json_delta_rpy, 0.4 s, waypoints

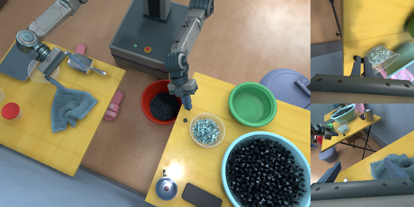R 667 -59 147, 20 85 -48, 90 -35 -25, 110. L 589 418 53, 48 49 -73, -12 86 50, 7. Camera 883 411 919, -28 -14 -95, -36 93 -3

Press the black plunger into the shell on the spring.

{"right": {"position": {"x": 0.0, "y": 0.1, "z": 0.0}, "rotation": {"roll": 0.0, "pitch": -0.1, "yaw": 0.0}}, "left": {"position": {"x": 30.4, "y": 0.2, "z": -0.5}, "rotation": {"roll": -21.5, "pitch": -1.7, "yaw": 28.2}, "grip": 0.05}}
